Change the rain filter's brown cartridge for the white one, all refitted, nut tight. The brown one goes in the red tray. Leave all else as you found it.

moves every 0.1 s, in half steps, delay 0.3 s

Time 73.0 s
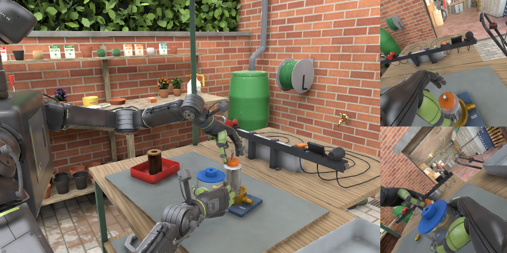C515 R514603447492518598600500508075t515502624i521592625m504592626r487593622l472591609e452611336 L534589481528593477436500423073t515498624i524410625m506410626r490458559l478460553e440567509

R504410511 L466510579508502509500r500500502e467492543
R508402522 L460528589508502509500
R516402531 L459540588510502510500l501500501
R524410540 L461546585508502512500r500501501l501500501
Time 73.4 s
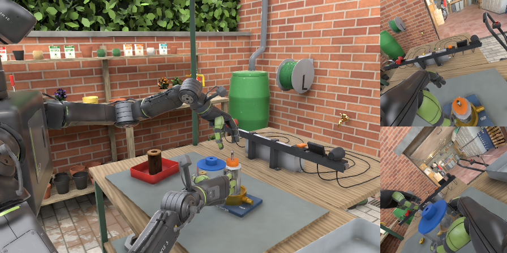C515 R515591448492518598600500508075t515502624i521592625m504592626r487593622l472591609e454610337 L530581489523595481436500423073t515497624i524410625m507409626r490459564l478460557e439561512

R529420550t498534497i501482500l501499500 L465552580508502512500
R534428559e551454570 L465556577510502510500l500501501
R541436567e547450575 L465562574510502510500
R544452572e539450579 L467566569510502510500
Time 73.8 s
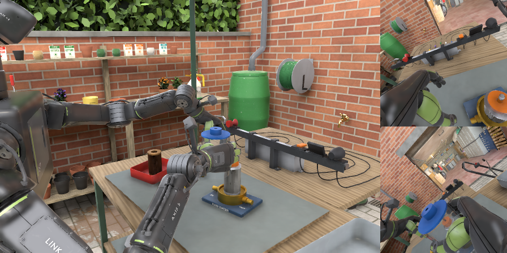C515 R519571456492518598600500508075t515502624i521592625m504592626r487593622l472591609e465604346 L522591509515598486435500424073t515497624i523410625m507409626r490460566l479460559e429563522

R544468575e529452578 L471574564511502512500
R539488566e518462566 L475576552510502510500
R531512551e505478551 L482574537508502509500
R518542525e492504525 L489558520508500506500
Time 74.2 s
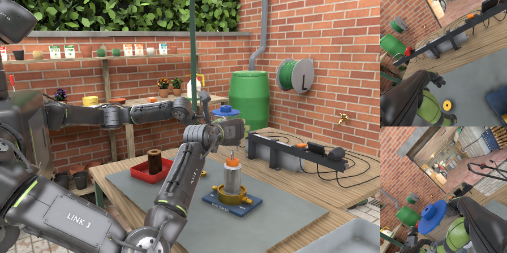C515 R528559472492518598600500509075t515501624i521591625m504592626r487593622l473591609e475593362 L514606526507600494433500426073t515497624i523410625m507409626r490460566l478461560e420567527

R506564505e483524504 L495538506505500504500
R499586494e478536492 L497518497
R497594495e476536491
R498596496e477530494
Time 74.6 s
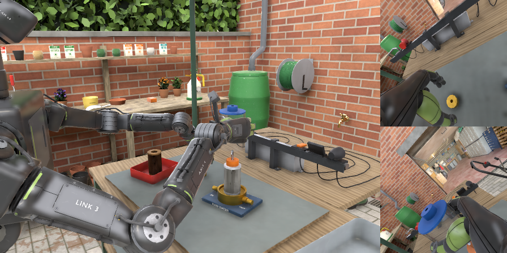C515 R534564482492518598600499509075t515501624i521591625m504592626r487593622l473591609e476589373 L511621534500600499433499426073t515497624i523410625m507409626r490460566l478461560e417571528

R498584499e481522498
R497562497e488514498
R497542497e496506499
R498518496
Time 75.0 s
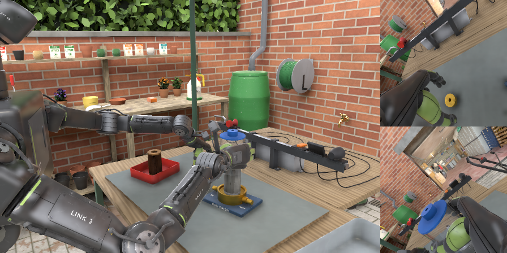C515 R534585481492518598600499508075t515501624i521591625m504592626r487593622l473591609e471596371 L511622534500600499433499426073t515497624i523410625m507409626r490460566l478461560e417572527

R498504496
hold
hold
hold
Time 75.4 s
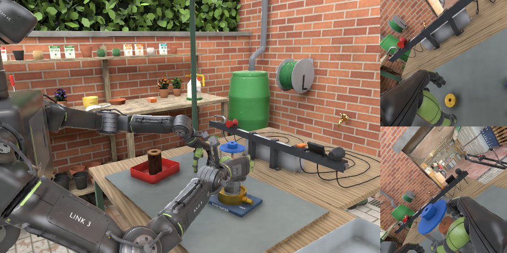C515 R534593481492518598600499508075t515501624i521591625m504592626r487593622l473591609e469599370 L511622534500600499433499426073t515497624i523410625m507409626r490460566l478461560e417572527

hold
L498496496
L499496494
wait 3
R498498496499500502500 L497498497t500495500i500505500m500505500
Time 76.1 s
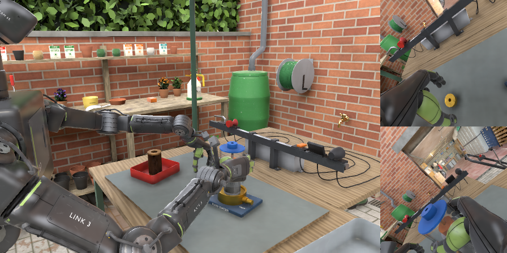C515 R534593481492518598600499508075t515501624i521591625m504592626r487593622l473591609e469599370 L511622533500600499433499426073t515497624i523410625m507409626r490460566l478461560e418572527

R498502493496500502500 L497502497
R498504493494500501500 L496506499t500495500i500505500m500505500
R498506496 L496508499t499495500i500505500m500505500
R498506499t500534497i499483500 L496508499t499495500i500505500m500505500
R497506497 L498508499t500495500i500505500m500505500
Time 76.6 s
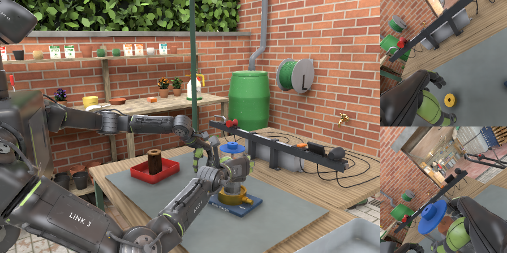C515 R534594481492519598600500508075t515501624i521591625m504592626r487593622l473591609e469599370 L511623533500600499433499426066t516494624i523413625m507413626r490460566l478461560e418572527

R497504497 L500508497t500496500i500505500m500506500
R498506496 L498508496t500496500i500505500m500506500
R497506497 L497508497t500496500i500505500m500506499
R497508497 L497508497t500496500i500505500m500506500
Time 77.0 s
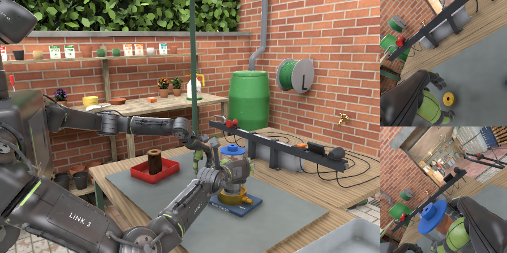C515 R534596481492521597600500508075t515501624i521591625m504592626r487593622l472591609e469599370 L511625534500600499433499426055t515489624i523419625m507419626r490460566l478461560e417573527

R497506497 L500508497t500496500i500505500m500506500
R498508496 L500506497t500496500i500505500m500505500
R498508496 L497504497t500496500i500505500m500506500
R497508497 Lt500496500i500505500m500506500
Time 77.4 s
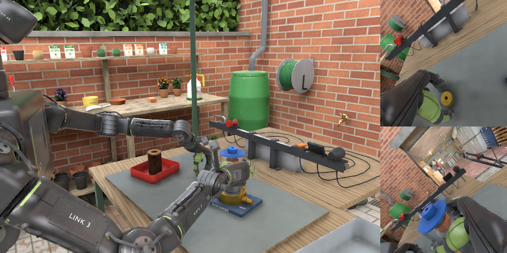C515 R534598481492521597600500508075t515501624i521591625m504592626r487593622l472591609e469599370 L511628534500600499433499426044t515484624i523425625m507426625r490460566l478461560e417575527

R497506497 Lt500495500i500505500m500501500
R497506497 L500498497t500495500i500505500
R497510497 Lt500500499i500505500
R497512497 Lt500496499i500502499m500504499
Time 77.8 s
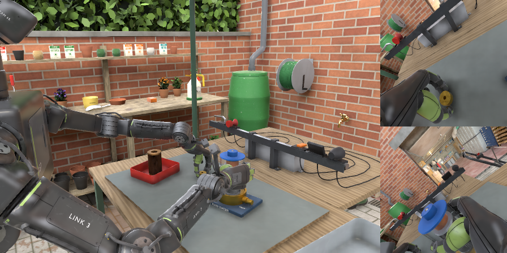C515 R534601481492521597600500508075t515501624i521591625m504592626r487593622l472591609e469600370 L511629534500600499433499426033t515480624i523431625m507432626r490460566l478461560e417575526

Lt501491498i500504498m500507498r500499498l501499498
Lt502484497i499505498m499508497r500500497
Ll501499497
Li499506499r500500497
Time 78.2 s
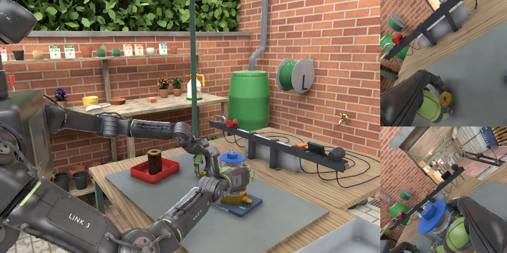C515 R534602481492520598600500508075t516502624i521592625m504592626r487593622l473591609e468600370 L511629534500600499433499426030t515479624i524435626m507432625r490460566l478461560e417575526

L498490499r500500497l501500498
L497470497m500507498r500500497l500500498
Rt498534497i500482500l499499500 L499446494502498501500r500500497l500500498
L505420488502492501500e516466503
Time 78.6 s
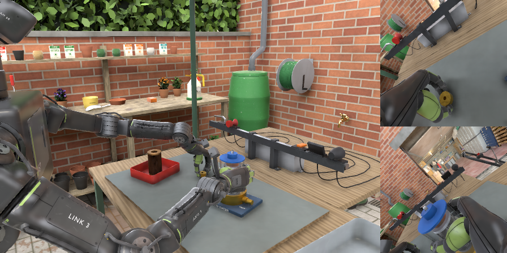C515 R534602480492520598600500508075t516502624i521592625m504592626r487593622l473591609e468600370 L511630534500600499433499426027t515477624i523434625m506434625r490460563l479460557e417575526

L508404478501488498500t501486497r500499497l500499498
L512400466501486498500
R497504497 L518406450500486500500
L523412441500486500500r500499498l500499498
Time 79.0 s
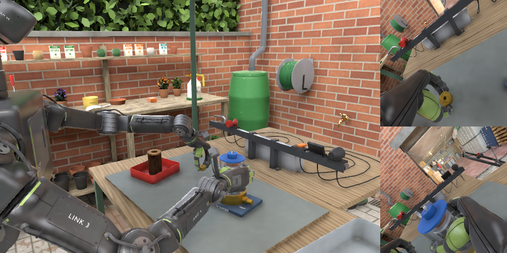C515 R534602481492521598600500508075t516502624i521592625m504592626r487593622l472591609e468600370 L511619533500600500435499424027t515477624i524435625m506434625r490460560l479460554e419571527

L526420434502486501500
L529424428502486501500e563462451
L531430422500486500500r500499499e563456446
L531438419501486498500
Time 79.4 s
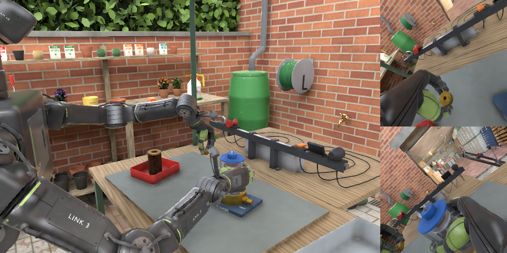C515 R534602480492520598600500508075t516501624i521591625m504592626r488593622l472591609e468600370 L515599523500600500443500418027t515477624i524435625m506434625r490459558l478459552e427564523

L533444416503486500500
L536448413500486500500
L537454408500486500500
L534464411501486498500
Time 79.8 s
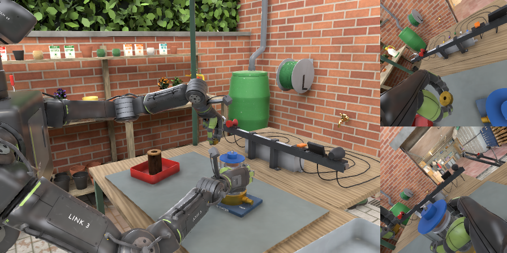C515 R534602480492520598600499508075t516501624i521591625m504592626r488593622l473591609e468600370 L522584506500600500452500412027t515477624i524435625m506434625r490458556l478458551e440556512

L531476422501488498500
L523494441501490498500
L512506463501494498500
L503506487
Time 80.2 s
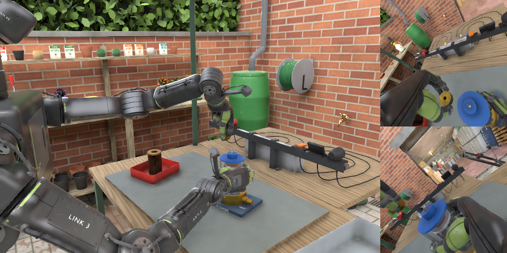C515 R534602480492520598600500508075t516501624i521591625m504592626r488593622l473591609e468600370 L530575487500600500462500408027t515477624i524435625m506434625r490458556l478458551e452548493

L498502499
hold
hold
hold
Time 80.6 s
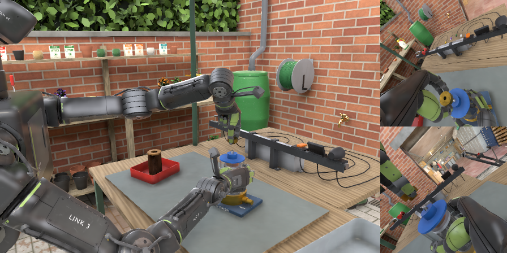C515 R534602480492520598600500508075t516502624i521591625m504592626r488593622l473591609e468600370 L534576478500600501467501406027t515477624i524435625m506434625r490458556l478458551e456546482

hold
hold
Rt497534497i499482500m500491499r501495500l501500500
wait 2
L496512505
L497526510t500486497i499507498r499499500
L498528509
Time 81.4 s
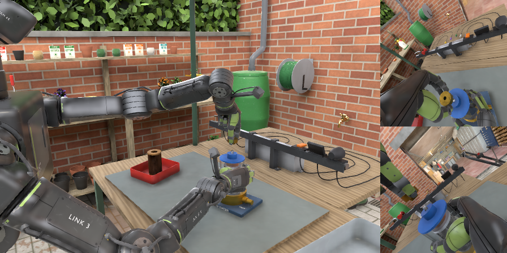C515 R534602480492520598600500508075t515502624i521592625m504593625r488594622l473592608e468600370 L534576478500600501466501406027t515477624i524435625m506434625r490458556l478458551e456546482

L497522503
L497518500
L497514500500506500500e498502509
L496508499499542502500
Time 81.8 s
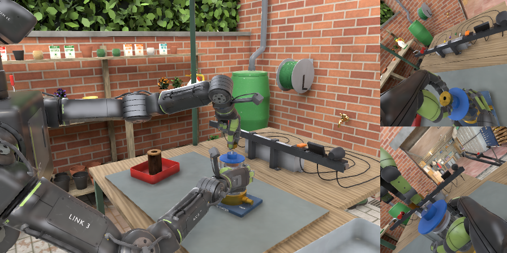C515 R534602480492520598600500508075t515502624i521592625m504593625r488594622l473592608e468600370 L534581480500600501466501406027t515477624i524435625m506434625r490457556l478458551e455549483

Rt499533497l499499500 L496504499497582503500
L494506498497602503500
L494506498500604503500
L494506498499570502500
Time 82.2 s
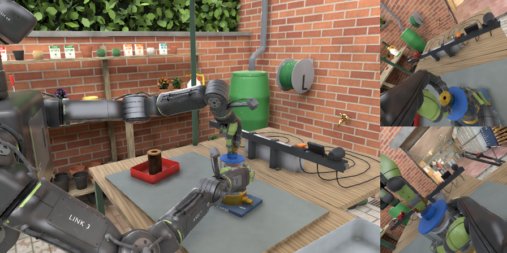C515 R534602480492520598600500508075t515502624i521592625m504593625r488594622l473592608e468600370 L534584480500600500447500415027t515476624i524434625m506434625r490457556l478458551e453551489

L496506499499526502500
Lt499489497i499509497
L495504496
L498498499500500500500
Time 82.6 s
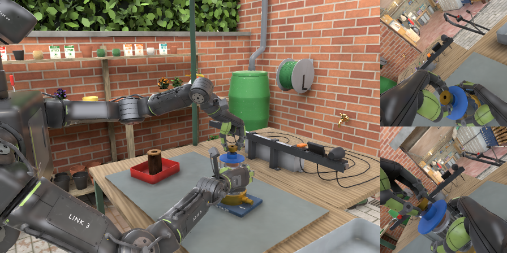C515 R534602481492520598600500508075t515501624i521591625m504593625r488594622l473591608e468600370 L534583480501600500409501459027t516475624i524433625m506434625r490457556l478458551e446556504

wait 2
Rt500534497r500494501l499499501
L498498499
hold
Rr500495500l500498501
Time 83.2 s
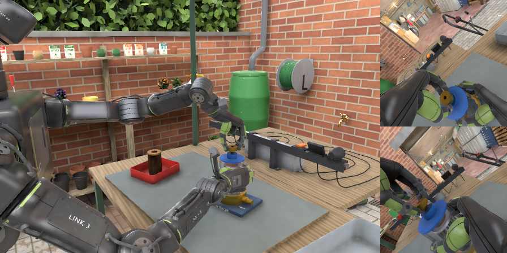C515 R534602480492520598600500508075t515501624i521591625m504592625r488594622l473591608e468600370 L534583480501600501408501460027t515476624i524434625m506435625r490457556l478458551e445556505

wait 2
L494502498t500494499i499504499m500503499
L497504497t500499500i500500501m500501500
L512502505t500502500i500498500m500498500
L526498516t500504500i500496500m500496500
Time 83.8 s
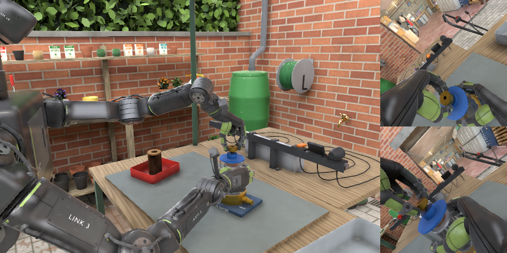C515 R534602480492520598600500508075t515502624i521591625m504592625r488594622l472591609e468600370 L534583480500600500408501460027t515476624i524434625m506435625r490457556l478458551e446556505

L507496545t500502500m500495500
L479498563500500500500
L451498535t499492499
L440498482t500496500i500498500m500496500r500502503l501502502
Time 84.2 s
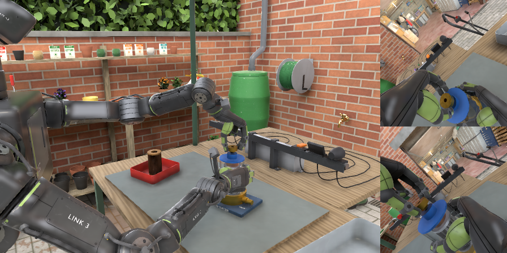C515 R534602480492520598600500508075t516502624i521592625m504593625r488594622l472591609e469600370 L536584481500600500408500460038t515486625i524432625m506433625r490457556l478458551e447555503

L470498445i500498500r501503504l501503503
L509498427i500498500r500502506l501502505
L532498415i501499500e540486442
L540498408i501507500l500500503
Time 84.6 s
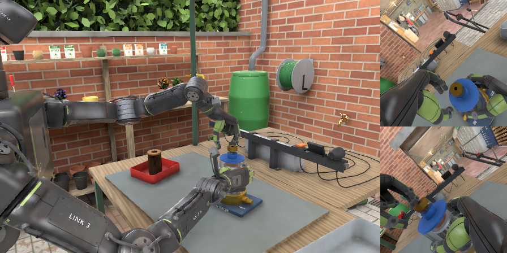C515 R534602481492520598600500508075t516502624i521592625m504593625r488594622l472591609e468600370 L528584487500600500408500460037t515481624i524429625m506429625r490458557l478459551e441558511

L548496451i501508499r500500502
L553494515i500502500m501505499r500500502l500500502
L524496556i501500500m500501500r500500502
Rl501499500 L488498571i500499500r500500502l501500502
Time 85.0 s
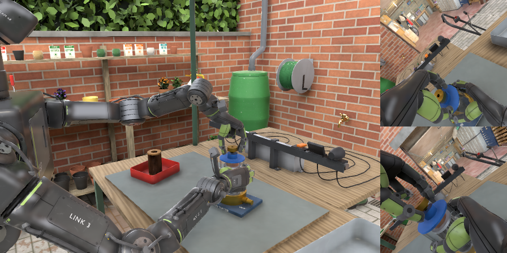C515 R534602481492520598600500508075t516502624i521592625m504592625r488593622l473591609e468600370 L534584472500600500408500460041t515480624i524425625m506422626r490460562l479461556e448556501

L468500580r500500502
R498502499 L457500581t493499500
L445500548t490491499e460510558
L442500483t495494499
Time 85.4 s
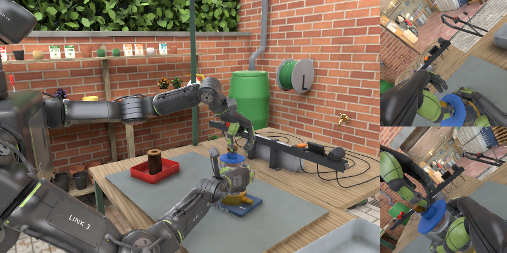C515 R534602480492520598600500508075t516502624i521592625m504593625r488594622l473591609e468600370 L539583479500600500408500461040t522482625i524427625m506426625r490460565l478461558e448555500

L470498445t499498500
L509498427
L532498415t501501500
L540498408
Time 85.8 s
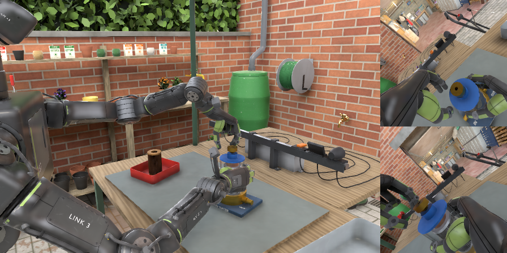C515 R534602481492521598600500508075t516502624i521592625m504592625r488593622l473591608e469600370 L528584487500600500408500460039t515480624i524427625m506426625r490460566l479461559e441558512

L548498451i500508500
L553496515i500502500m501505499
L524496556i500500501
L490498572i500499500e480498540
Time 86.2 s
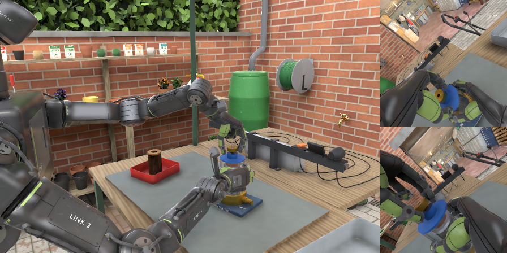C515 R535602481492520598600500508075t516501624i521591625m504592625r488593622l473591608e469600370 L534584472500600500408500460042t514480624i524425625m506422626r490460566l479461559e448557501

L468498580
L457498584
L445502545t490490500
L443502481
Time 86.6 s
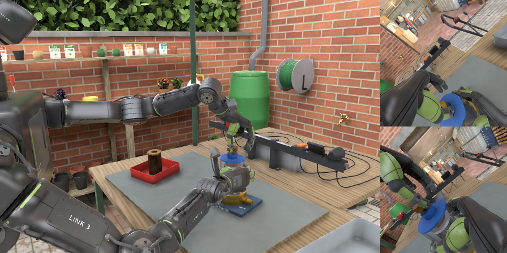C515 R535602480492520598600500508075t516501624i521591625m504592625r488593622l473591608e468600370 L539584479500600500408500461041t521482624i524426626m506426625r490460566l479461559e448555500

L470498442t500498500
L509496427t501500500
L532498415
L540498408
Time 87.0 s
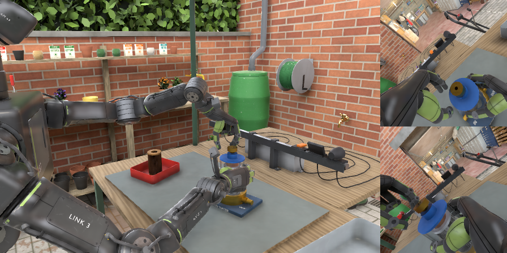C515 R535602481492521598600500508075t516501624i521591625m504592625r488593622l473591608e469600370 L528584487500600500408500460039t514480625i524426625m507426625r490460566l479461559e440558511

L548498451i500508499e534478443
L553496515i500502500
L524496556
L488498571i500499500
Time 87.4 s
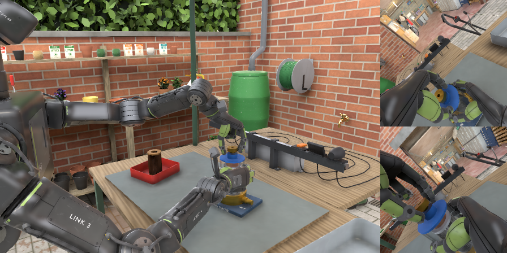C515 R535602481492520598600500508075t516501624i521591625m504592625r488593622l473591609e469600370 L534584472500600500408500460041t515480625i524425625m506422626r490460566l479461559e448557500

L468498580i500499500
Rt498534497m501492499l499500500 L458500582t493498499
L446502546t490491499
L442502483t496495499
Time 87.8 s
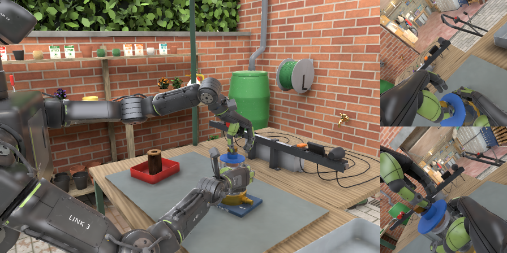C515 R534602480492520598600500508075t516501624i521591625m504592625r488593622l473591609e468600370 L539584479500600500408500461040t522482625i524427625m507426625r490460566l479461559e448555500

L472498443t499499500
L509496432e526490465
L530496457t501500500
L532498480i501506499
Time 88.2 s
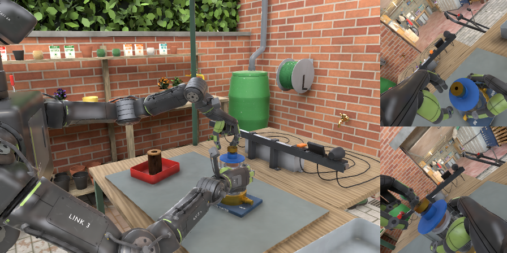C515 R534602481492521598600500508075t516501624i521591625m505592625r488593622l473591608e469600370 L528584487500600500408500460039t515480624i524426625m507426625r490460566l479461559e440559511

L518498497i501507499
L504496501
Li500500501
L500498500
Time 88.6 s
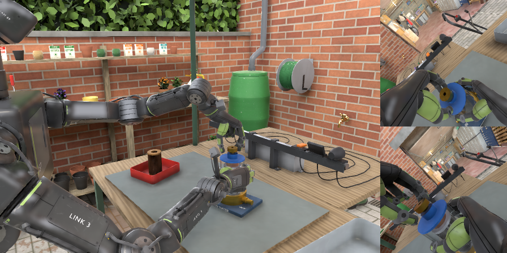C515 R535602481492520598600500508075t516501624i521591625m505592625r488593622l473591608e469600370 L533584480500600500408500460040t515480624i524425625m506426625r490460566l479461559e445557505

hold
L503498500
L517498504
L529498516
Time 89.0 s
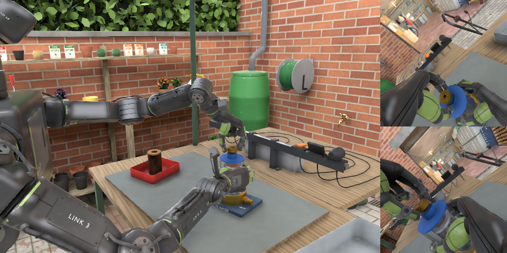C515 R534602480492520598600500508075t516501624i521591625m505592625r488593622l473591608e468600370 L534584480500600500408500460039t515480624i524426626m507426625r490460566l479461559e445556505

L508498543
L478500562t500492500
L451502535t499488499
L440500482t500495500
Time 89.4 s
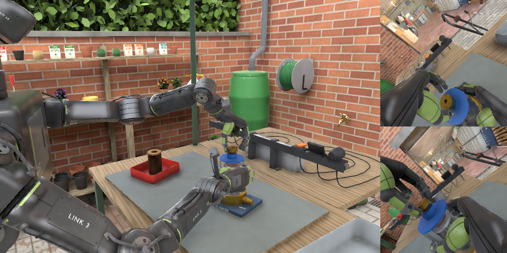C515 R534602480492520598600500508075t516502624i521591625m505593625r488593622l473591608e468600370 L537584481499600500408499460046t515488624i524426626m507426625r490460566l479461559e447555502

L468496445t500499500
L507498428t500501500
L532498415i501501499e541486441
L540498411t500501500i501508499e543482432
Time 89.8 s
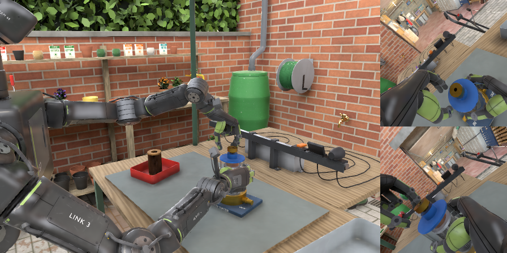C515 R534602481492521598600500508075t516501624i521591625m505593625r488594622l473591608e469600370 L529584487500600500408500460038t515479624i524426626m507426625r490460566l479461559e441558511

L547498453i500506499e531484443
L553496518i500501500
L525496557
Rm499491499l501499500 L488498571i500499500
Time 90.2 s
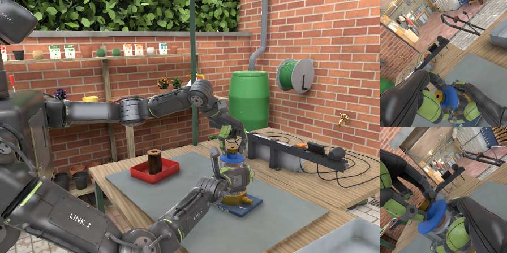C515 R535602481492520598600500508075t515501624i522591625m505592625r488594622l473591608e469600370 L534584472500600500408500460040t515480624i524425625m506423626r490460566l479461559e448556500

L465500580
L457500581t493499500
L445502548t490492500
L441502487t494492499e474510535
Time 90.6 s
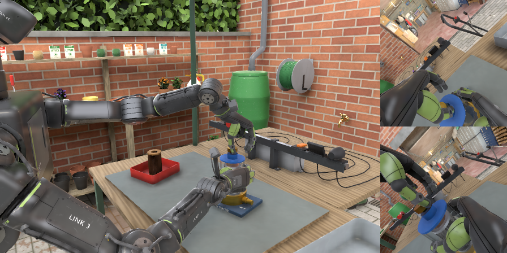C515 R535602480492520598600500508075t515501624i521591625m505593625r488594622l473592608e468600370 L540584479500600500408500461040t521482624i524427625m507426625r490460566l479461559e449555500

L470498445t499498500
L509496427
L530498416
L538498410i501508500
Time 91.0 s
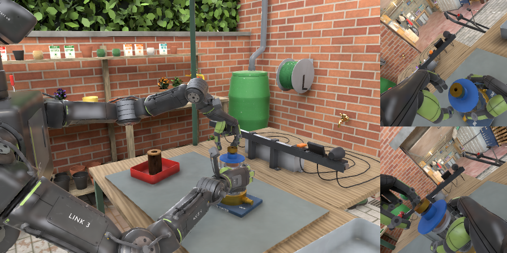C515 R534602481492521598600500508075t515501624i521591625m504592625r488594622l473591608e469600370 L529585487500600500408500460039t515481624i524426625m507426625r490460566l479461559e441558511

L547498453i501506500
L554496516i500501500
L525498557
L488498571
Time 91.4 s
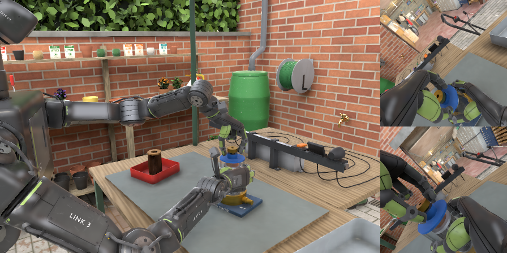C515 R535602481492520598600500508075t515501624i521591625m504592625r488593622l473591608e469600370 L534585472500600500408500460041t514480625i523425625m506423626r490460566l479461559e448557500

L467498581e469506560
Rt500534497m500492500l499500500 L457500581e462504565
L445500548t490491499e461512556
L440502485t495493499
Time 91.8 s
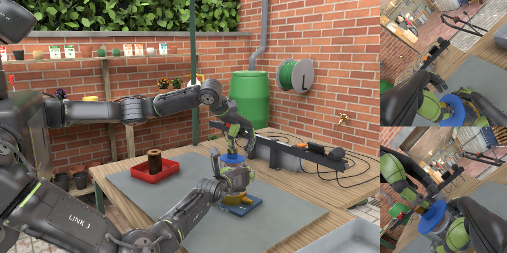C515 R535602480492520598600500508075t515501624i521591625m504592625r488593622l473591608e468600370 L540584479500600500408500461040t521482625i524426625m507426625r490460566l479461559e448556500

L472500443t499498500
L510496425
L532496415t501501500
L538498410
